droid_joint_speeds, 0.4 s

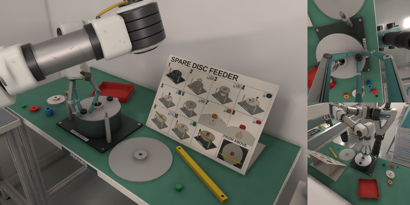R joints 109 35 -111 113 -81 75 116, 415 -61 102, 0 0 -100, -75 67 0, 31, tips 0 -22 199, 19 11 199, -19 11 199. Torso joints 367. Base. Camera -64 -774 627, 67 54 -51, 62 -78 0

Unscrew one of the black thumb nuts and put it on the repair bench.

[0.05, -0.02, -0.07, 0.00, 0.03, -0.05, 1.20, 0.88, 0.000, 0.012, 0.000, -0.012, -0.006, 0.000, 0.016, -0.008, 0.000, 0.001, 0.000, 0.000, 0.000]
